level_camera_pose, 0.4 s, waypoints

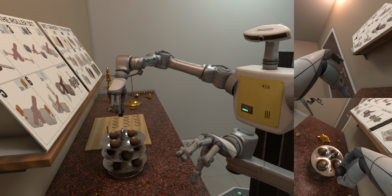R -143 312 930, 0 100 0, -38 0 -92, 29, tips 15 28 134, 26 74 135, 7 73 135, -12 46 60. L 89 321 465, -76 46 -45, 27 87 42, 104, tips 9 10 133, 25 -111 135, 7 -113 136, -11 -44 71. Base. Camera 558, -1 27 96, 100 5 0
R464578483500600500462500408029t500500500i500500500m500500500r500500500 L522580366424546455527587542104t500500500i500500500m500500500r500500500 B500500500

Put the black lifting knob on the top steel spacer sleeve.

R471575459500600500490500400015t501516496i499492498m499492497 L522580366424546455527587541104i501498499m500501500
